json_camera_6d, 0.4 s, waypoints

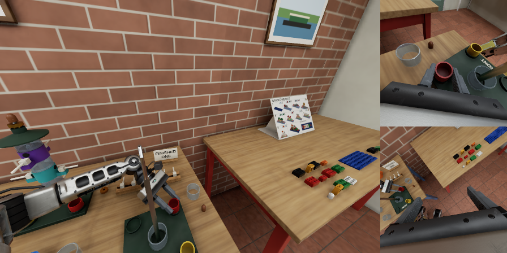R 363 25 97, 3 49 87, 100 3 -5, 110. L -63 284 464, 74 67 -7, -42 39 -82, 38. Base. Camera 498, 0 -90 -43
{"right": {"position": [0.363, 0.025, 0.097], "rotation": [0.050, -0.870, 0.491, 0.998, 0.027, -0.053], "gripper": 0.110}, "left": {"position": [-0.063, 0.284, 0.464], "rotation": [0.521, -0.637, -0.568, -0.420, 0.388, -0.820], "gripper": 0.038}, "base": [0.000, 0.000, 0.000]}

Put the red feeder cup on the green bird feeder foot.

{"right": {"position": [0.363, 0.025, 0.097], "rotation": [0.050, -0.868, 0.495, 0.998, 0.027, -0.054], "gripper": 0.110}, "left": {"position": [-0.063, 0.288, 0.466], "rotation": [0.522, -0.636, -0.568, -0.419, 0.389, -0.820], "gripper": 0.034}, "base": [0.000, 0.000, 0.000]}
